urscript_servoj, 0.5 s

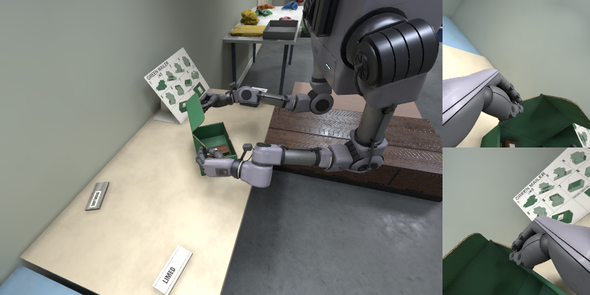R joints -13 -10 116 19 -23 54, 512 -176 182, 70 69 -20, 70 -71 1, 0, tips 15 40 124, 21 54 127, 5 53 125, -11 51 121, -28 48 109. L joints -19 -10 122 52 -33 25, 460 99 182, 49 -86 -12, -87 -49 -3, 0, tips 15 -40 124, 21 -53 125, 5 -53 125, -11 -50 121, -28 -49 109. Torso joints 494. Base. Camera 335 651 714, 8 -72 -68, -100 -4 -7
servoj([-0.2351, -0.1731, 2.0215, 0.3369, -0.4097, 0.9353]) # right
rq_move(255) # right
set_thumb([0.015, 0.040, 0.124]) # right
set_index([0.021, 0.054, 0.127]) # right
set_middle([0.005, 0.053, 0.125]) # right
set_ring([-0.011, 0.051, 0.121]) # right
set_little([-0.028, 0.048, 0.109]) # right
servoj([-0.3361, -0.1704, 2.1233, 0.9135, -0.5739, 0.4359]) # left
rq_move(255) # left
set_thumb([0.015, -0.040, 0.124]) # left
set_index([0.021, -0.053, 0.125]) # left
set_middle([0.005, -0.053, 0.125]) # left
set_ring([-0.011, -0.050, 0.121]) # left
set_little([-0.028, -0.049, 0.109]) # left
set_torso([0.494])
set_base([0.000, 0.000, 0.0000])

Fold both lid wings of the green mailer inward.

servoj([-0.2302, -0.1159, 2.0663, 0.4682, -0.5450, 0.8456]) # right
rq_move(246) # right
set_thumb([0.015, 0.037, 0.124]) # right
set_index([0.021, 0.057, 0.126]) # right
set_middle([0.005, 0.057, 0.125]) # right
set_ring([-0.011, 0.054, 0.121]) # right
set_little([-0.029, 0.052, 0.109]) # right
servoj([-0.3322, -0.1698, 2.1160, 0.9347, -0.5798, 0.4315]) # left
set_thumb([0.020, -0.077, 0.104]) # left
set_index([0.019, -0.033, 0.115]) # left
set_middle([0.005, -0.041, 0.119]) # left
set_ring([-0.010, -0.046, 0.120]) # left
set_little([-0.029, -0.050, 0.109]) # left
